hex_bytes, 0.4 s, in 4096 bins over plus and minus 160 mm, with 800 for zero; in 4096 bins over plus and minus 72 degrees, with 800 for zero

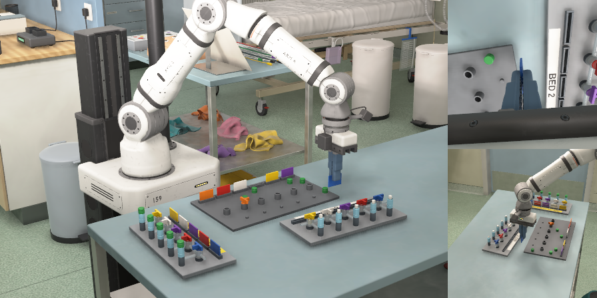R 259 667 1651, 0 100 -1, 49 0 -87, 2. Base. Camera 1604, -1 34 94, 100 3 0

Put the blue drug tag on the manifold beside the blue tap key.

A07AFD8C280A7FA81CFFE800800800
